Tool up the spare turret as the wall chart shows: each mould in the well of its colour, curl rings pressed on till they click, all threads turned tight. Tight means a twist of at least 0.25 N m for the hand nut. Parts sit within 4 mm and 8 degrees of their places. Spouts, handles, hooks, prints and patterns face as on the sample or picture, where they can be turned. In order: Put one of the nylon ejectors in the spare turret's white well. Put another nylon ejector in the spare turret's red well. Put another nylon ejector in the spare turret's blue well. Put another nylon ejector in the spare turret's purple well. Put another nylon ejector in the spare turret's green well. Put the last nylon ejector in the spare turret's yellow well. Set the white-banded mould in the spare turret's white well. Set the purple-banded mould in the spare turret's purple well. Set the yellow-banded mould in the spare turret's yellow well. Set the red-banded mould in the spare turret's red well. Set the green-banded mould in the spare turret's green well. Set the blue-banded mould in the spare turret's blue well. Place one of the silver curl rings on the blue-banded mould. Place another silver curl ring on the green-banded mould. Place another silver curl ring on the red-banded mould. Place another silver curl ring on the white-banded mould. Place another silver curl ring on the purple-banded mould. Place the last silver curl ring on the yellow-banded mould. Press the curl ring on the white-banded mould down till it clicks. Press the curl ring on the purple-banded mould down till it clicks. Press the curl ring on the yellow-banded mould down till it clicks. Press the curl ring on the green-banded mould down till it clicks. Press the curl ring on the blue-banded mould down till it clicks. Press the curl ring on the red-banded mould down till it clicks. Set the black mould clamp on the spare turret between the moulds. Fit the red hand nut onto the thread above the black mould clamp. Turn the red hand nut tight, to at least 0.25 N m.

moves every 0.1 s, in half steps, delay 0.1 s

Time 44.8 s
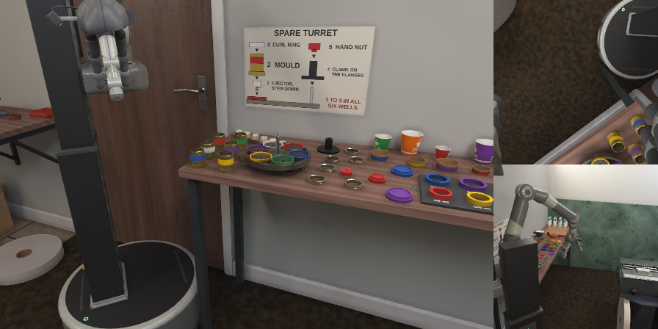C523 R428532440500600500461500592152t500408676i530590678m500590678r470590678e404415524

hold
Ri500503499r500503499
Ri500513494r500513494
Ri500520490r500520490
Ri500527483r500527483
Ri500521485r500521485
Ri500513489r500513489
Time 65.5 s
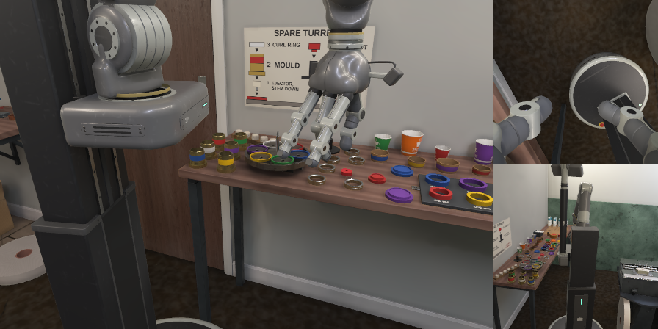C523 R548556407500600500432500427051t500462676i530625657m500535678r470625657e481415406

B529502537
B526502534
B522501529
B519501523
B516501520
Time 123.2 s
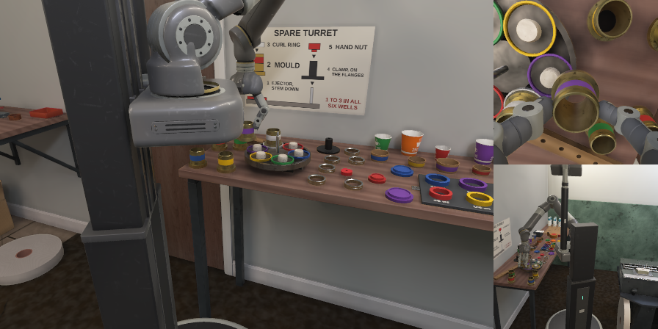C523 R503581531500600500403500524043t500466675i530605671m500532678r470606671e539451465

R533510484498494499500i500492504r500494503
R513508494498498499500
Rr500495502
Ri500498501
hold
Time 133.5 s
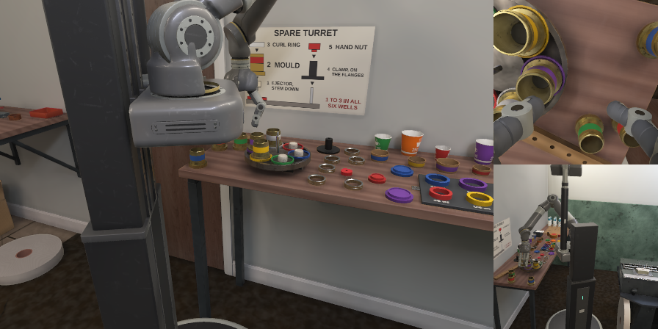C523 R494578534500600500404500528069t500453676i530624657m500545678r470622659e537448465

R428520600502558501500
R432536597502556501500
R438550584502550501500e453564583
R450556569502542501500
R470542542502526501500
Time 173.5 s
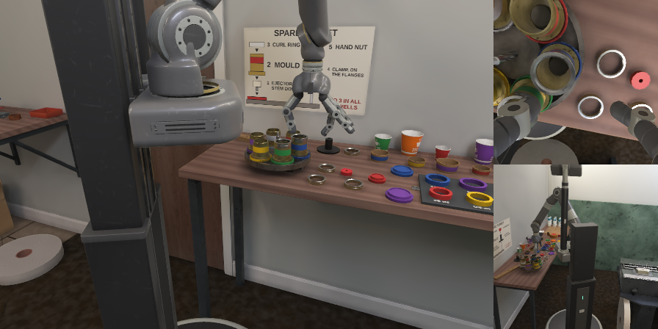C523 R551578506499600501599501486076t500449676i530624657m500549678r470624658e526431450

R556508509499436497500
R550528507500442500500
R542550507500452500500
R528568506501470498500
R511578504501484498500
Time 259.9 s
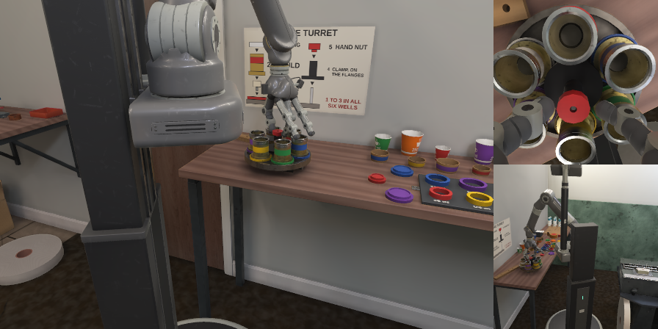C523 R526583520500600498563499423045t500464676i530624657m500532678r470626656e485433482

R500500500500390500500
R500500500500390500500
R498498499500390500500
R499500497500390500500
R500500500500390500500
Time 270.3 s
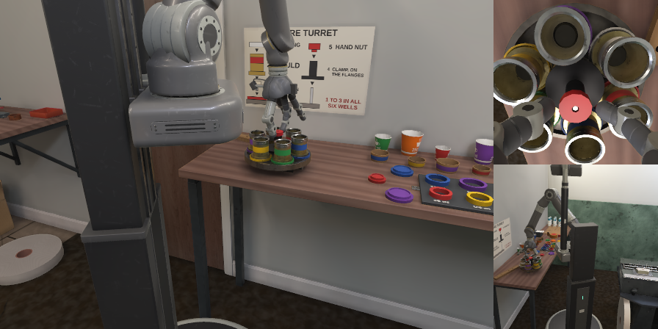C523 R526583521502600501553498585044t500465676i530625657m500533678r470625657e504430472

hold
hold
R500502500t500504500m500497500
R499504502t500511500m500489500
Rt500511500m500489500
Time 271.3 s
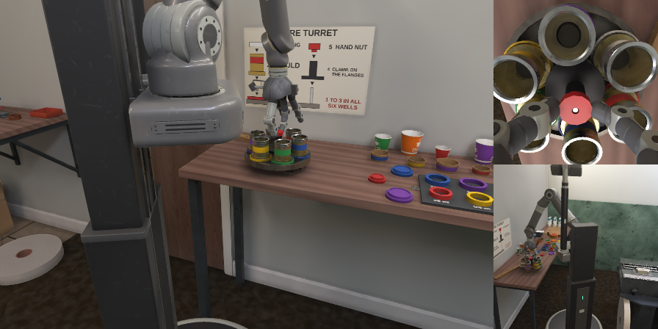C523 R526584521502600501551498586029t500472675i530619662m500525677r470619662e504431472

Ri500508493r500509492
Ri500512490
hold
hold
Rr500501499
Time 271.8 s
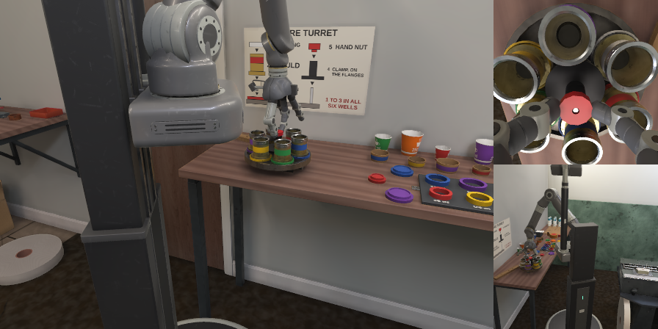C523 R526584521502600501551498586029t500473675i530626656m500525677r470626656e504431472

hold
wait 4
R500498500500522500500
R500498500500544500500
R502498501502552501500
R502498501502550501500
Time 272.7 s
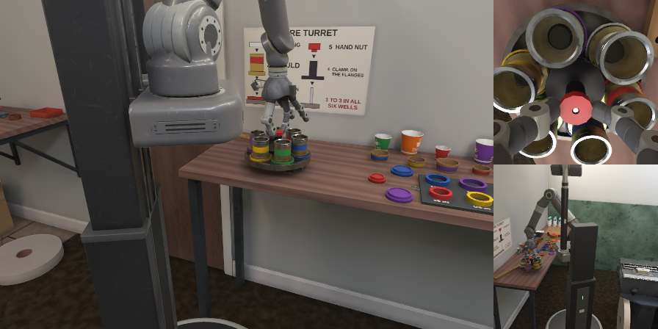C523 R526584521502600500569498573029t500473675i530626655m500525677r470626655e503431473

R502498501500530500500
hold
hold
R502498501500522500500
R502498501500546500500
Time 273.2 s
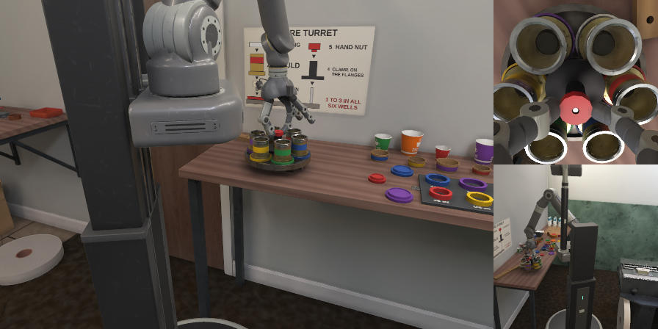C523 R526584521502600500582498557029t500473675i530626655m500525677r470626655e501431474

R502498501500552500500
R502498501500548500500
R502498501500530500500
R502498501500512500500
hold
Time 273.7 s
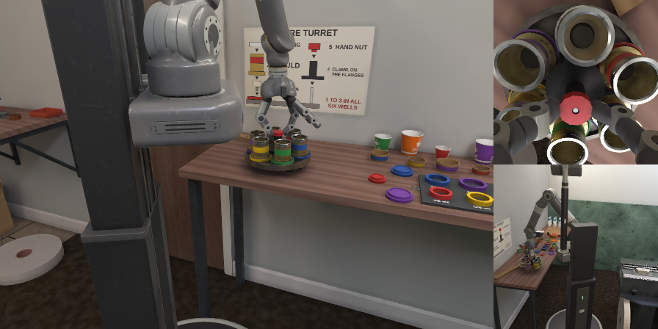C523 R526584521502600499598499522029t500473675i530626655m500525677r470626655e497431476

hold
R502498501500520500500
R502498501500544500500
R502498501502552501500
R502498501502550501500
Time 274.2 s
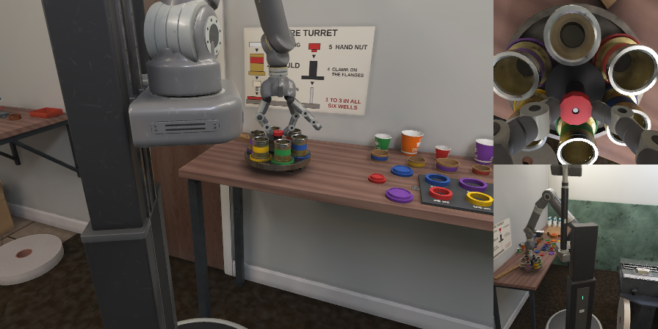C523 R526584521501600499600499499029t500473675i530626655m500525677r470626655e495431477

R503498499500530500500
R502498501500510500500
hold
hold
R503498499500522500500
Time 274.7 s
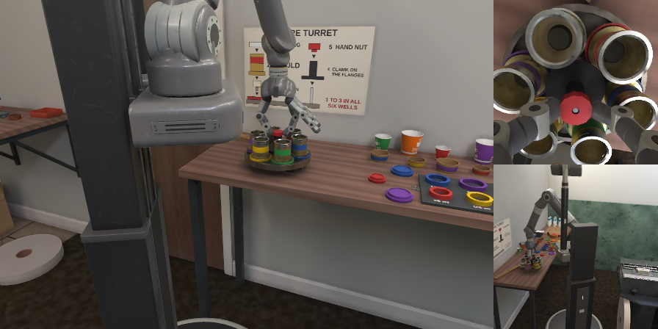C523 R526584521501600499598499481029t500473675i530626655m500525677r470626655e493432478

R503498499500544500500
R503498499500552500500
R503498499500550500500
R503498499500532500500
hold
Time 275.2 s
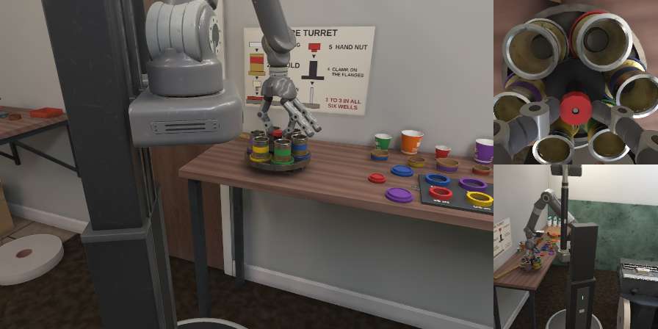C523 R526584521501600499583499445029t500473675i530626655m500525677r470626655e490432480

hold
R503498499500522500500
R501498498500544500500
R501498498500552500500
R503498499500550500500
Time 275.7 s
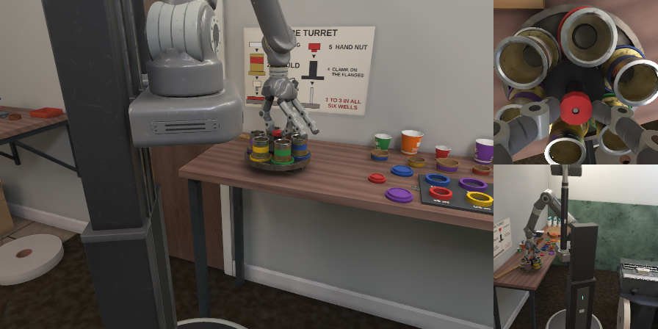C523 R526584521500600498568498427029t500473675i530626655m500525677r470626655e487433481

R503498499500530500500
hold
hold
R501498498500522500500
R501498498502544501500
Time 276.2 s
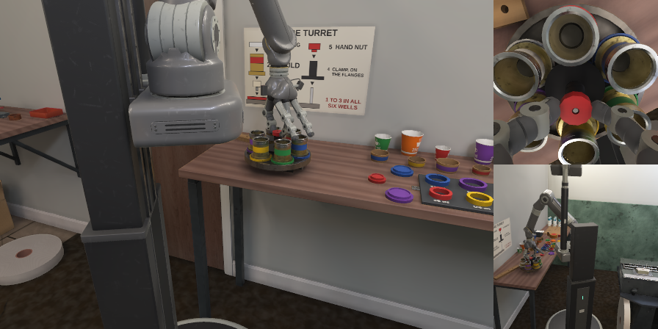C523 R526584521500600498551498414029t500473675i530626655m500525677r470626655e485434483

R501498498502552501500
R501498498500550500500
R501498498500530500500
R501498498500510500500
hold
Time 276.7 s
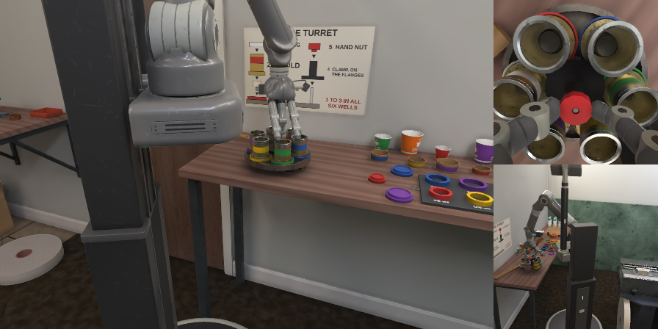C523 R526584521499600499515499401029t500473675i530626655m500525677r470626655e481435485

hold
R501498498500522500500
R501498498500544500500
R501498498500552500500
R501498498502550501500
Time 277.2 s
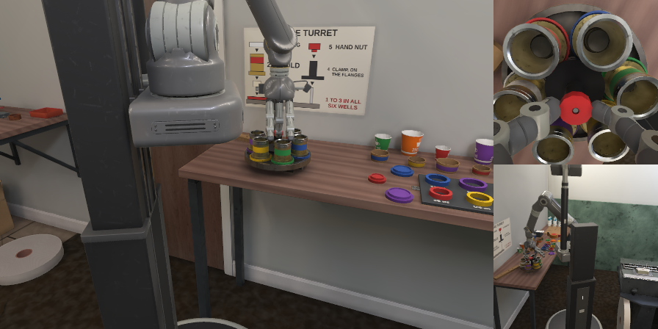C523 R526584521499600498493498400029t500473675i530626655m500525677r470626655e479436486

R501498498502532501500
hold
hold
R501498498500524500500
R501498498500548500500
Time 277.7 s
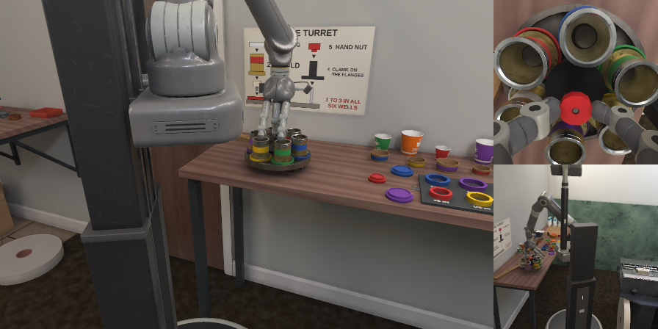C523 R526584521498600499473499404029t500473675i530626655m500525677r470626655e477436487

R501498498500556500500
R501498498500552500500
R499498497500532500500
hold
hold
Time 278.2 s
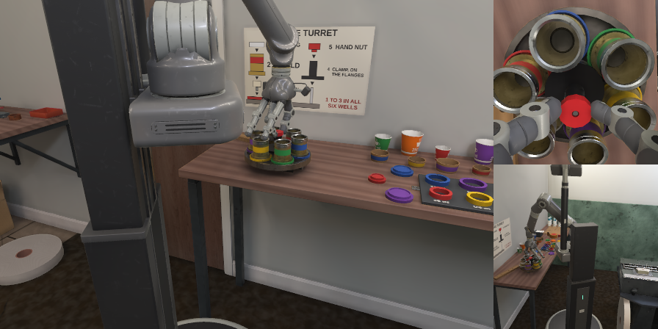C523 R527584520498600499438498421028t500473675i530626655m500524677r470626655e473439489

R495498502500524500500
R495498502500542500500
R494498504502530501500
hold
hold
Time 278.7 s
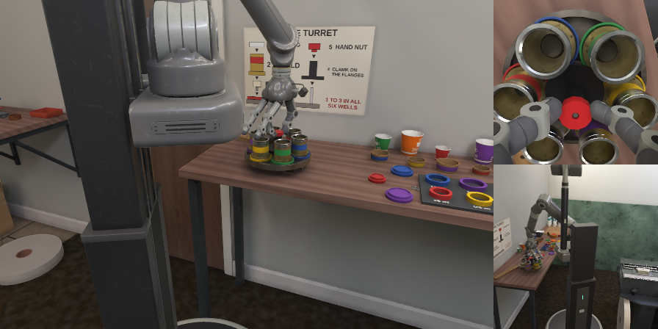C523 R527584520498600500424499435028t500473675i530626655m500525677r470626655e470440490

Rt500523491m500465484
R491496507t500508497m500487496
Rt500499500m500501500
R494492506t500498500m500502500
R494484504t500498500m500502500
R497472501t500497500m500503500
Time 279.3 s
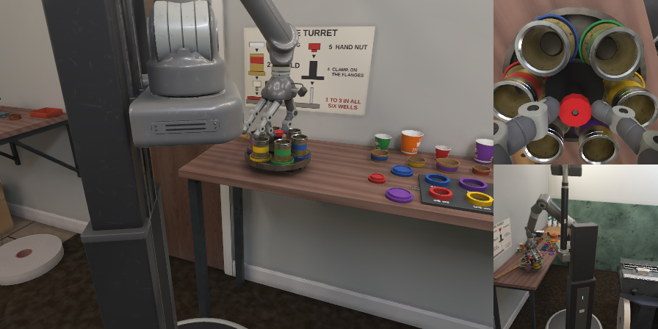C523 R526583521498600500424499435033t500471675i530626655m500527678r470626655e470439490

R500448500t500487500i500499501m500512500r500499501
R500428500t500483500m500517500
R501420498
R501422498t500492500i500499501m500508500r500499501
R500442500
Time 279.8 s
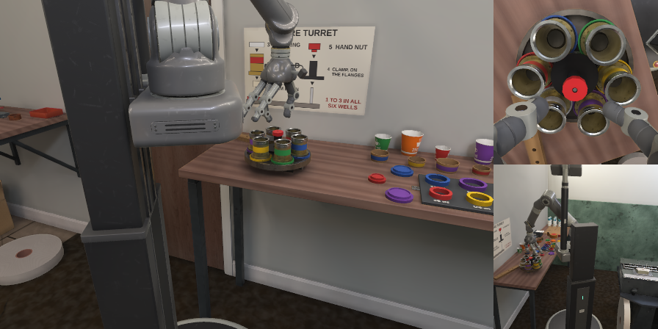C523 R526568521498600501424499436063t500456675i530625656m500542678r470625656e466431481

R500466500t500498501
R500486500
hold
hold
hold
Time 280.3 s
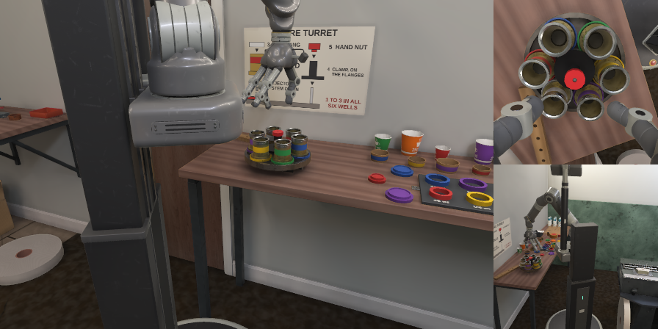C523 R526559521498600500423499436070t500452676i530625657m500545678r470625657e464428476

hold
hold
R500500500
hold
hold
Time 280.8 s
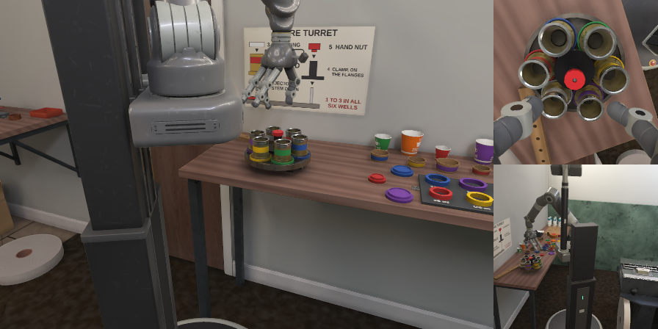C523 R526559521498600500424499436070t500452676i530625657m500545678r470625657e464428476

hold
hold
hold
hold
hold
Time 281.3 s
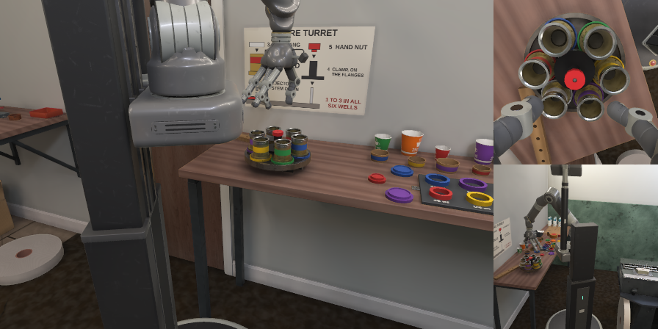C523 R526559521498600500424499436070t500452676i530625657m500545678r470625657e464428476

done
